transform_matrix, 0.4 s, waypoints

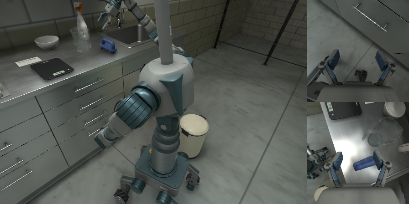R 598 -259 1115, 44 45 -78, 83 -53 17, 83. L 391 -51 471, 59 22 -77, 36 -93 1, 96. Base. Camera -184 614 1441, 32 -70 -63, -89 -45 5
right matrix: 0.333 0.832 0.443 0.598 0.724 -0.527 0.445 -0.259 0.604 0.173 -0.778 1.115; gripper: 0.083
left matrix: 0.721 0.360 0.593 0.391 0.283 -0.933 0.222 -0.051 0.633 0.008 -0.774 0.471; gripper: 0.096
base: 0.000 0.000 0.000

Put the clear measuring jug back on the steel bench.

right matrix: 0.336 0.833 0.440 0.567 0.723 -0.528 0.446 -0.259 0.604 0.168 -0.779 1.119; gripper: 0.096
left matrix: 0.720 0.360 0.593 0.390 0.283 -0.933 0.222 -0.051 0.633 0.008 -0.774 0.472
